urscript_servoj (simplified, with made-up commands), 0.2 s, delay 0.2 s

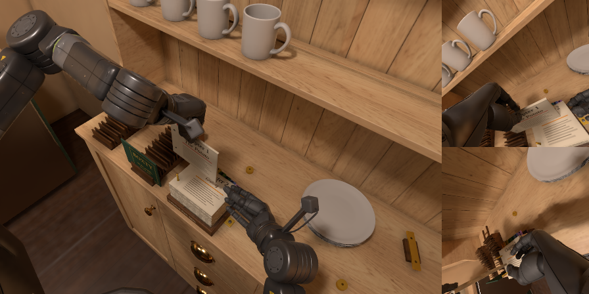R joints 40 37 -27 105 -94 67 -79, 483 -67 161, -12 99 -2, 63 6 -78, 19, tips 16 30 124, 21 64 125, 4 64 125, -12 64 121, -28 66 109. L joints 115 23 -88 108 71 -101 96, 466 50 266, 9 3 -100, -96 -27 -10, 0, tips 14 -40 124, 16 -54 126, 7 -45 63, -10 -42 56, -22 -41 51. Torso joints 304. Base. Camera 219 -300 726, 45 47 -76, 75 -66 3
right: servoj([0.6934, 0.6402, -0.4768, 1.8371, -1.6346, 1.1681, -1.3860])
right: rq_move(206)
right: set_thumb([0.016, 0.030, 0.124])
right: set_index([0.021, 0.064, 0.125])
right: set_middle([0.004, 0.064, 0.125])
right: set_ring([-0.012, 0.064, 0.121])
right: set_little([-0.028, 0.066, 0.109])
left: servoj([1.9994, 0.3998, -1.5337, 1.8874, 1.2388, -1.7627, 1.6803])
left: rq_move(255)
left: set_thumb([0.014, -0.040, 0.124])
left: set_index([0.016, -0.054, 0.126])
left: set_middle([0.007, -0.045, 0.063])
left: set_ring([-0.010, -0.042, 0.056])
left: set_little([-0.022, -0.041, 0.051])
set_torso([0.304])
set_base([0.000, 0.000, 0.0000])

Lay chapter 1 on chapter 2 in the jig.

right: servoj([0.5706, 0.5922, -0.3922, 1.8996, -1.6513, 0.9015, -1.8381])
right: rq_move(205)
left: servoj([1.9979, 0.3866, -1.5351, 1.8737, 1.2397, -1.7669, 1.6826])
left: set_thumb([0.017, -0.054, 0.119])
left: set_index([0.019, -0.040, 0.120])
left: set_ring([-0.011, -0.042, 0.056])
left: set_little([-0.021, -0.041, 0.051])
